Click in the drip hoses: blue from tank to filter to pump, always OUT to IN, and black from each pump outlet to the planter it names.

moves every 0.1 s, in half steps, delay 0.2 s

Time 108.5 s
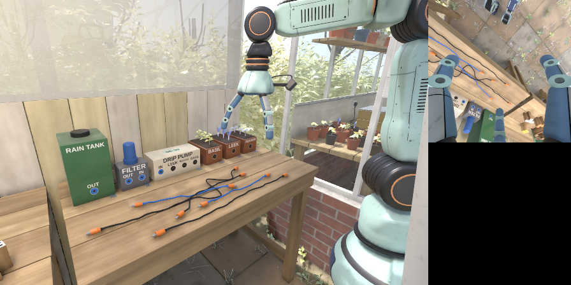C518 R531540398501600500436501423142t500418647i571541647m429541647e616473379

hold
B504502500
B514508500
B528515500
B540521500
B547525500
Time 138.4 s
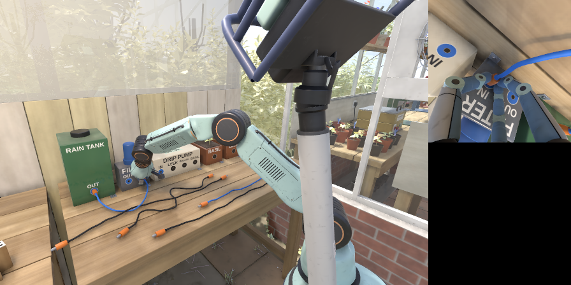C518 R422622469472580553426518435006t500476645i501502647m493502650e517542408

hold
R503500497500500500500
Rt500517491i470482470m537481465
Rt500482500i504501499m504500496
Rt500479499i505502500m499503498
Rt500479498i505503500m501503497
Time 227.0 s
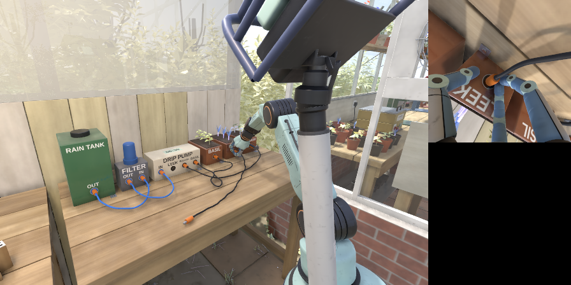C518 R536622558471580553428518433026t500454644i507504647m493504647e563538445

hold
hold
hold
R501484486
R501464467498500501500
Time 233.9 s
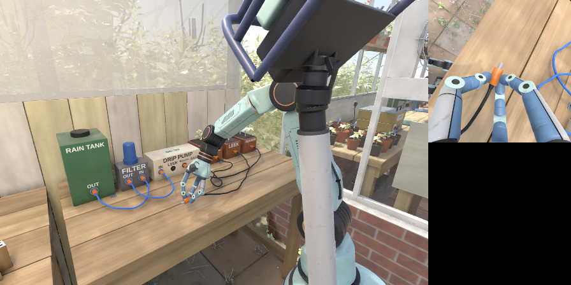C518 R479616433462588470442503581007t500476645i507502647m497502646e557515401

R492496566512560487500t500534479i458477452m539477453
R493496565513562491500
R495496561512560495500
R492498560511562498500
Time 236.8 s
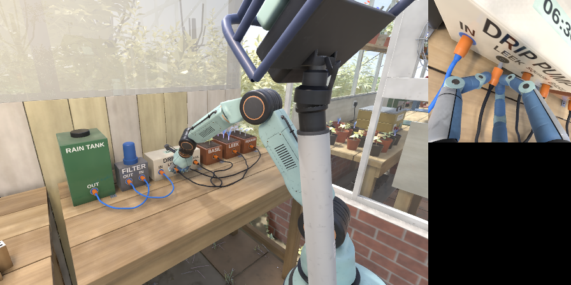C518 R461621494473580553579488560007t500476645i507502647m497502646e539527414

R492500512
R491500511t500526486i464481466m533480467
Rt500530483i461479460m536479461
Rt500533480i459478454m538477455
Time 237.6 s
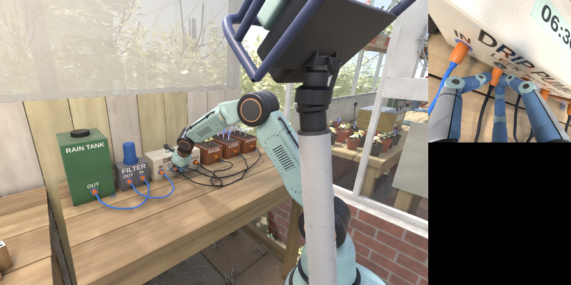C518 R459621496473581553579488560007t500476645i506502647m497502646e537529416

R491500514497500508500
R491500514494500511500
R490502516491500514500
R489502518489500518500
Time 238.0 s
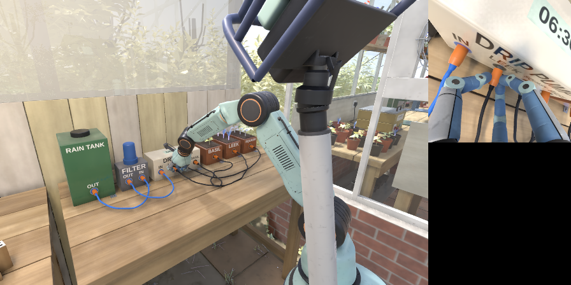C518 R459621497470581551579492560007t500477645i506503647m497503646e537529416

R490502519486502520500
R489504521484502522500
R489504521486502523500
R490502519492502515500
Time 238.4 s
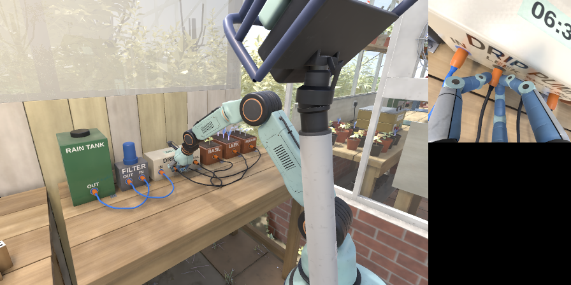C518 R459622498459582541579510560007t500477645i506503647m497503646e539529419

hold
hold
R497498508
R500498503
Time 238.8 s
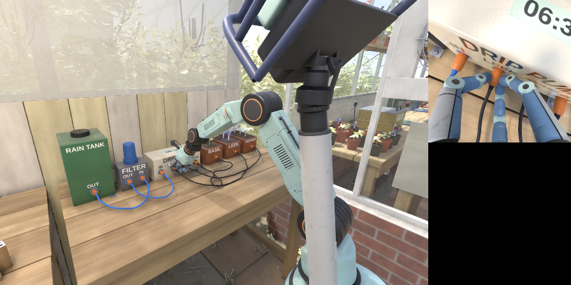C518 R458622498454581537579517559007t500476645i506503647m497502646e540530420

R503498500
R506498498
hold
hold
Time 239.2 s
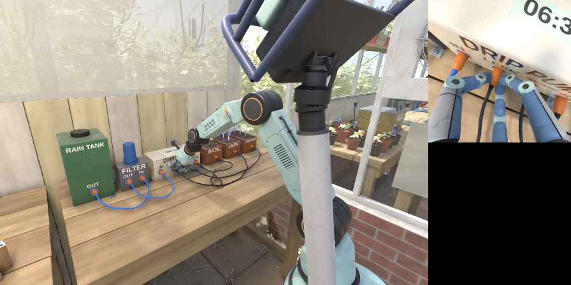C518 R458622498454580538579517559007t500476645i506502647m497502646e541529419

Rt500517491i470484473m528483473
Rt500481499i501502499m496502500
Rt500479498
Rt500479498
R500498497t500494501
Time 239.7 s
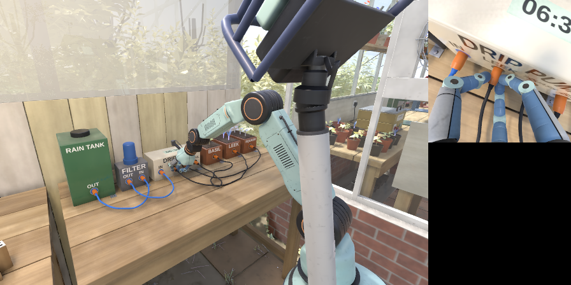C518 R459622498454580538579517559014t500468644i508502647m496502646e541528419

Rt500506503i499500500
Rt500510503
hold
hold
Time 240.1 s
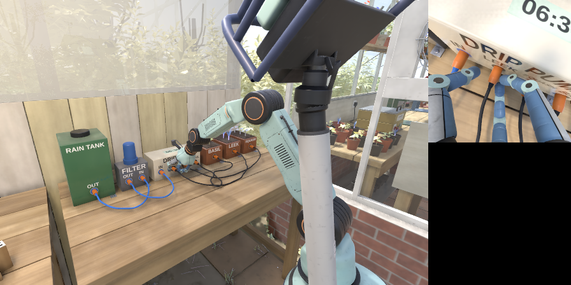C518 R459622498454580538579517559023t500459645i508504647m493504646e541528419

hold
hold
R510488499t500501501i522513500m477513501
R522472494t500489501i533519500m467519501
R538450483499500498500t500489500m470517500
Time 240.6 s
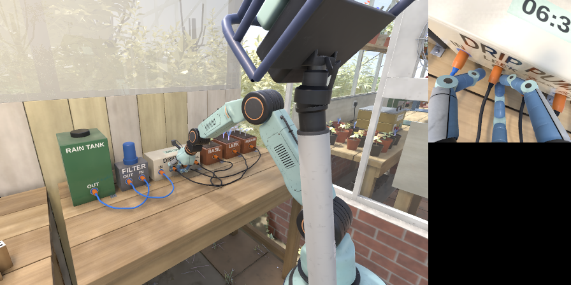C518 R459621498454580538579517559020t500464646i508504647m492505646e542528418

R552436468498498494500
R558426451497498484500
R561424439496498474500
R560428432494498466500
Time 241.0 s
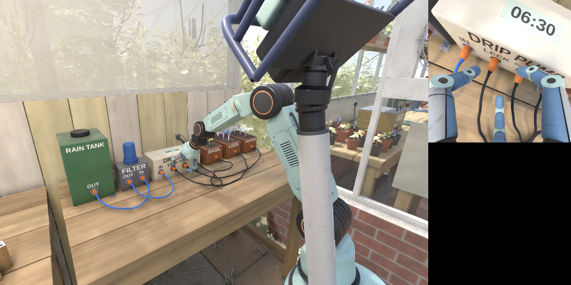C518 R467612494455581537579517559073t500454647i538522647m462522647e548522413

R558430427493498461500
R554436431492498464500
R548446439495498470500
R539456450496498477500
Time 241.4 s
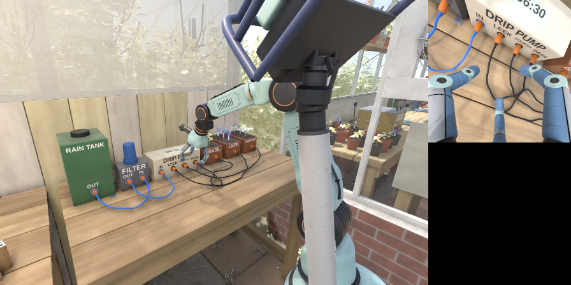C518 R482594478476591533579498561078t500453647i541523647m459523647e560513399

R528468465495498486500
R516482478496500493500
R509488486499500496500
R505494493
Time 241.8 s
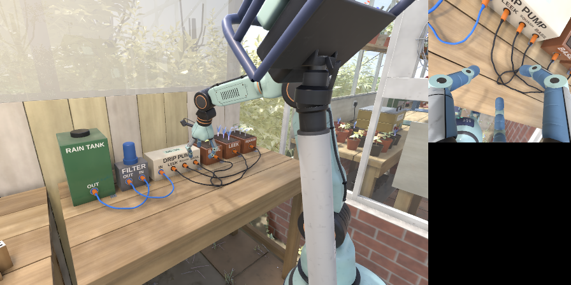C518 R490586468489595531578489562078t500453647i541523647m459523647e564512394

hold
hold
R500502500
hold
R500500500
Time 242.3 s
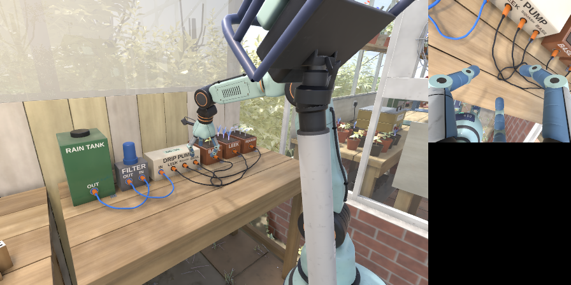C518 R491585467490595531577488562078t500453647i541523647m459523647e565511394

hold
hold
hold
hold
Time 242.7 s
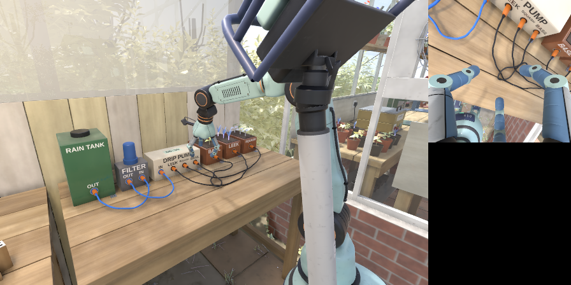C518 R491585467490595530577488562078t500453647i541523647m459523647e565511394

hold
hold
hold
hold
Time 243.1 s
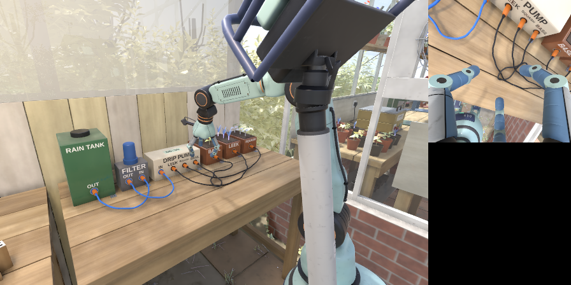C518 R491585467490595530577488562078t500453647i541523647m459523647e565511394

done
